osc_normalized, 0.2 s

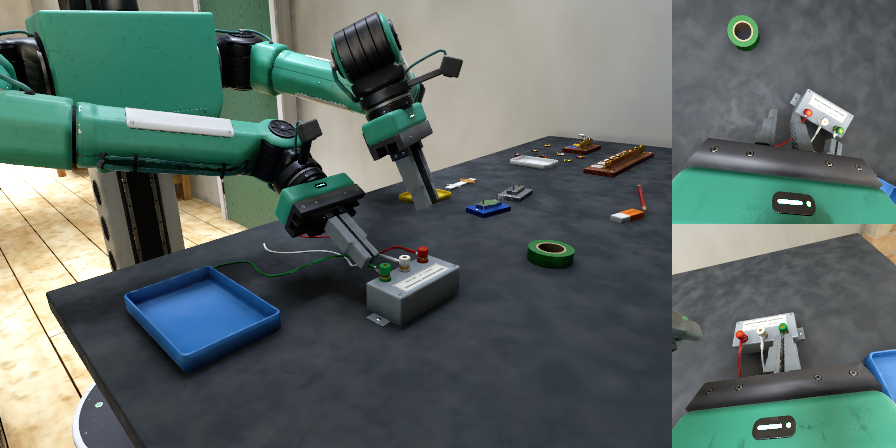R 735 54 60, 85 6 -52, 7 -100 -1, 3. L 731 167 110, 37 17 -92, 40 -92 -1, 20. Camera 1137 -293 301, -75 57 -35, 62 79 -4

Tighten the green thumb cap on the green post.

[0.003, 0.002, 0.000, 0.000, 0.000, 0.000, 1.00, 0.011, -0.024, -0.004, -0.014, 0.018, 0.000, 0.63]
